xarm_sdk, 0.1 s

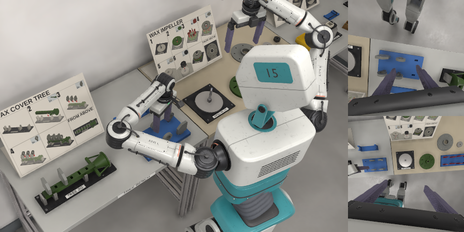R 435 -147 467, 0 0 -100, 0 -100 0, 128. L 411 212 159, 0 0 -100, -50 86 0, 70. Base. Camera -619 803 1631, 54 -34 -77, -46 -89 7
right.set_servo_cartesian([435.4, -146.8, 466.6, 179.9, 0.0, 0.0])
right.set_gripper_position(850)
left.set_servo_cartesian([410.5, 212.5, 158.7, 180.0, 0.2, -149.8])
left.set_gripper_position(465)
base.move(0.0, 0.0, 0.0)

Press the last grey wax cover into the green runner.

right.set_servo_cartesian([435.4, -146.8, 466.5, 180.0, 0.0, 0.0])
left.set_servo_cartesian([415.7, 160.1, 155.8, 180.1, 0.3, -157.7])
base.move(-0.3, 0.0, 0.0)
